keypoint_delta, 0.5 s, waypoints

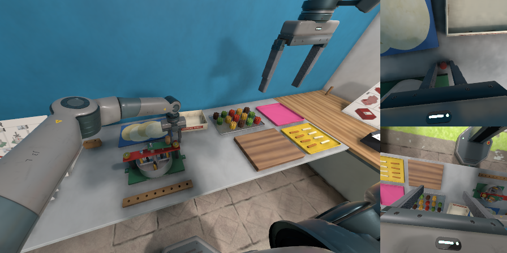R 301 179 406, 0 100 0, -96 0 -28, 128. L -89 581 515, 0 100 0, 96 0 28, 40. Base. Camera 597, 0 67 75, 100 0 0

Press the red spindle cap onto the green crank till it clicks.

R500500500 L499500500462500489539500511 B500500500
